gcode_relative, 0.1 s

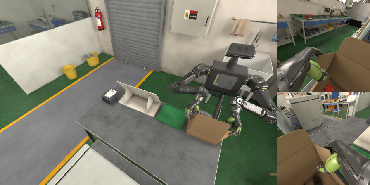R 566 -159 983, 58 41 -71, 57 -82 -1, 50, tips 15 16 124, 21 81 125, 4 81 125, -13 78 121, -28 80 109. L 567 71 980, 57 -41 -71, -58 -81 0, 51, tips 15 -16 124, 24 -80 125, 6 -83 125, -10 -40 63, -22 -40 57. Base. Camera 1277 -226 1825, -63 -37 -69, -48 88 -3

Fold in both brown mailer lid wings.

T1 G91 G1 X0.0 Y0.0 Z0.0 A0.0 B0.0 C0.0 S47.7
T1 M100 (middle) -0.6 -2.3 0.1
T2 G91 G1 X0.0 Y0.0 Z0.0 A0.0 B0.0 C0.0 S47.5
T2 M100 (index) 0.1 0.9 0.0
T2 M100 (middle) -0.2 2.2 0.1
